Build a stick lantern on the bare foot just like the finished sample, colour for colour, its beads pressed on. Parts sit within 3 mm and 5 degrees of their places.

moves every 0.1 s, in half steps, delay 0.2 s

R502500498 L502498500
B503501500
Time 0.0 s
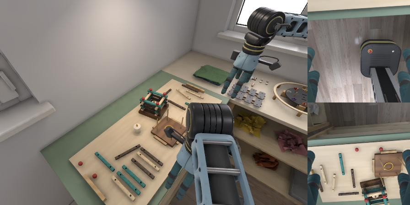C544 R577585364500600500431500428112t519434631i519566631m481566631r481434631e653543373 L522607292500600500569500572112t519566631i519434631m481434631r481566631e525562216

B509502502
B519505503
B529507505
R496502504 B538510506
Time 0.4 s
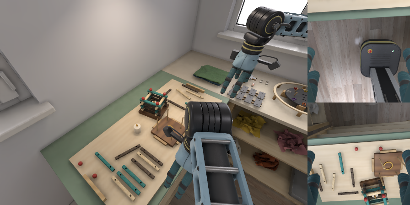C544 R576585365500600500431500427112t519434631i519566631m481566631r481434631e651543374 L521606292500600500569500573112t519566631i519434631m481434631r481566631e523562216

B545511507
L500500498 B550513508
B553513509
B555514509
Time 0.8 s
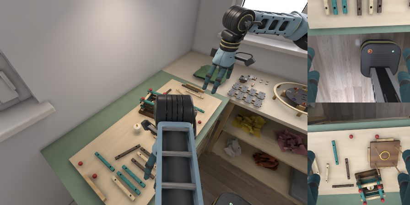C544 R558586372500600500432500426112t519434631i519566631m481566631r481434631e636543381 L505607299500600500567500574112t519566631i519434631m481434631r481566631e511562222

B555514509
B553514509
B549512508
B543511507
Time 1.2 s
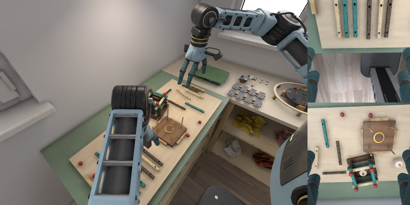C544 R535586381500600500434500424112t519434631i519566631m481566631r481434631e613543392 L483607306500600500565500576112t519566631i519434631m481434631r481566631e492562229

B536509506
B528507505
B519504503
B509502501
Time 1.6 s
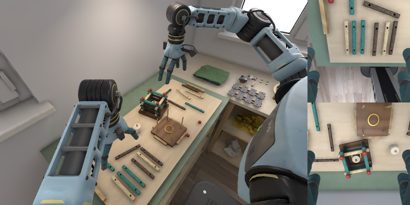C544 R517586388500600500436500423112t519434631i519566631m481566631r481434631e594543400 L467607311500600500564500577112t519566631i519434631m481434631r481566631e476562235

hold
hold
hold
hold
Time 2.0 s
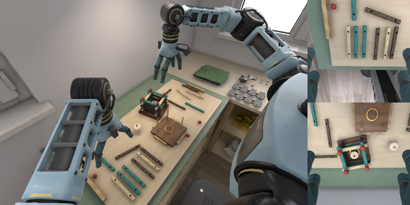C544 R514585389500600500436500423112t519434631i519566631m481566631r481434631e589543403 L464606312500600500564500577112t519566631i519434631m481434631r481566631e472562237

hold
hold
hold
hold
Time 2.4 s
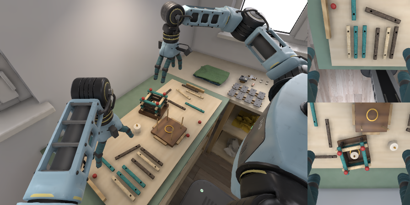C544 R514586389500600500436500423112t519434631i519566631m481566631r481434631e588543403 L464607313500600500564500577112t519566631i519434631m481434631r481566631e472562237

R504502498 L502500498
R502512500e496514500 L502512500e500512504
R502528500e496530500 L502528500e500528504
R502546500e496546500 L502546500e500546504
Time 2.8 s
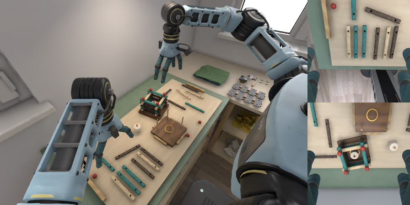C544 R514586389500600500436500423112t519434631i519566631m481566631r481434631e588543403 L464607312500600500564500577112t519566631i519434631m481434631r481566631e472562237

R502560500e498558500 L502560500e500556502
R502568500e498562502 L502568500e500562502
R502564500e498562502 L502564498e500560502
R504558498e498558500 L502558498e500558502
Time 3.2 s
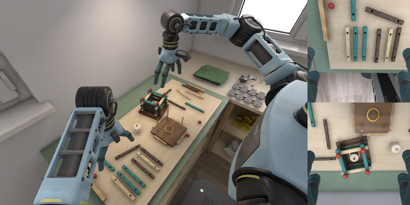C544 R514592389500600500436500423112t519434631i519566631m481566631r481434631e588549403 L464613313500600500564500577112t519566631i519434631m481434631r481566631e472568237

R504554498e498558500 L502554498e500558502
R504554498e498556498 L502552500e500556504
R502556500e496560500 L502556500e500560504
R502554500e496558498 L502554500e500556504
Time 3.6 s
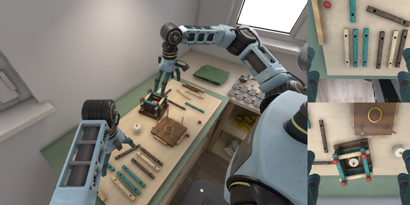C544 R514602389500600500436500423112t519434631i519566631m481566631r481434631e588558403 L464623312500600500564500577112t519566631i519434631m481434631r481566631e472577237

R502544500e496554496 L502544500e500554504
R502528498e496536496 L502526500e500536504
hold
hold
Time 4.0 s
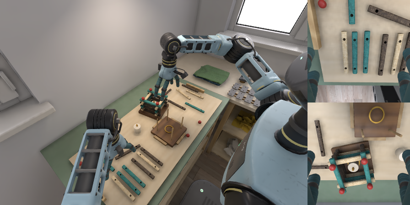C544 R514611389500600500436500423112t519434631i519566631m481566631r481434631e588567403 L464632313500600500564500577112t519566631i519434631m481434631r481566631e472586237

hold
hold
R502500500 B501492500
B502481499
B503473499
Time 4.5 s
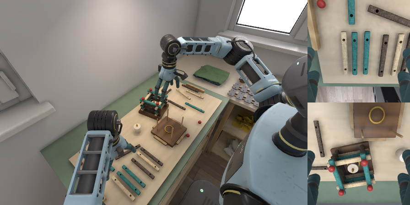C544 R514612389500600500436500423112t519434631i519566631m481566631r481434631e588569403 L464633313500600500564500577112t519566631i519434631m481434631r481566631e472588237

B503478499
hold
hold
hold
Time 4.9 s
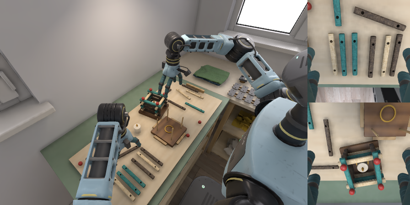C544 R520612397500600500436500423112t519434631i519566631m481566631r481434631e593569410 L469633321500600500564500577112t519566631i519434631m481434631r481566631e476588245

hold
hold
hold
hold
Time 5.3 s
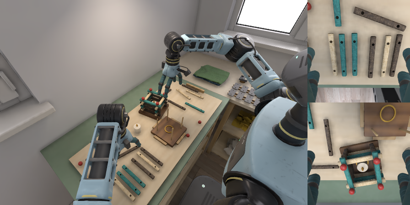C544 R518612396500600500436501423112t519434631i519566631m481566631r481434631e593569410 L468633319500600500564499577112t519566631i519434631m481434631r481566631e477588245

hold
R504504500t500503500i500497500m500497500r500503500 L502502498t500497500i500504500m500504500r500496500
R510512509t500512500i500488500m500488500r500512500 L506504498t500488500i500512500m500512500r500488500
R517524519t500512500 L512510501t500488500i500512500m500512500r500488500
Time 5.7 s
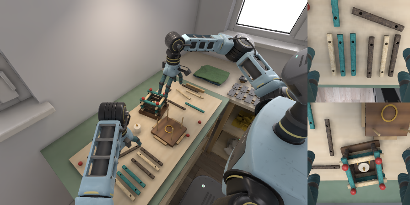C544 R519612397500600500436500423112t519434631i519566631m481566631r481434631e593569410 L469633321500600500564500577112t519566631i519434631m481434631r481566631e476588245

R522538527t500511500i500489500m500489500r500511500 L518516501t500489500i500511500m500511500r500489500
R530552538t500511499i500490499m500490499r500510499 L522522499t500489500i500511500m500511500r500489500
R537566546t500511500i500489500m500489500r500511500 L528530500t500489500i500511500m500511500r500489500
R541578553t500511500i500489500m500489500r500511500 L534538500t500489500i500511500m500511500r500489500
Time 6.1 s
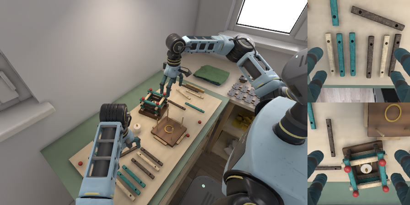C544 R520615399500600500436500423091t519447631i519554632m481554632r481446632e595571412 L470634320500600500564500577091t519553631i519446631m481446631r481554631e476589245

R545584555t500512500i500488500m500488500r500512500 L538544500t500489500i500511500m500511500r500489500
R543588555t500512500i500489500m500489500r500511500 L538550500t500489500i500511500m500511500r500489500
R539592550t500512500i500489500m500489500r500511500 L536552498t500488500i500511500m500511500r500489500
R535594544t500512500i500488500m500488500r500512500 L530550498t500488500i500512500m500512500r500488500
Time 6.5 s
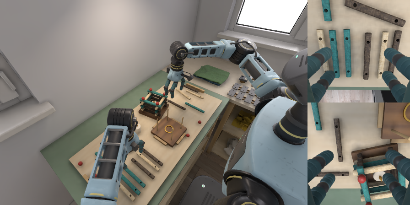C544 R526627407500600500436500423064t519461631i519541631m481541631r481459631e602576416 L474640320500600500564500577064t519539631i519459631m481459631r481541631e476591244

R530596536t500512500i500488500m500488500r500512500 L524548499t500487500i500512500m500512500r500488500
R522586527t500506500i500487500m500487500r500513500 L516540499t500494500i500513500m500513500r500487500
R515574517t500505500i500494500m500494500r500506500 L510534499t500494499i500506499m500506499r500494499
R510556509i500494500m500494500r500506500 L506524498i500506499m500506499r500494499
